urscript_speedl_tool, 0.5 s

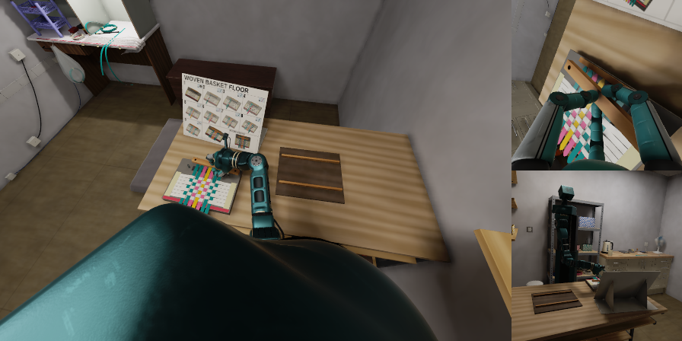R -180 674 449, -60 74 32, 73 66 -16, 13, tips 0 -6 148, 15 9 153, -18 10 153. Base. Head 44 58. Camera 766, 0 85 53, 100 0 0

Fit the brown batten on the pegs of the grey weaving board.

speedl(in_tool([-0.024, -0.047, 0.051, 0.02, -0.12, -0.13]), a=5)
rq_move(255)
set_thumb([0.000, 0.000, 0.000])
set_index([0.000, 0.000, 0.000])
set_middle([0.000, 0.000, 0.000])
set_base([0.000, 0.000, 0.000])
set_head([0.00, 0.00])
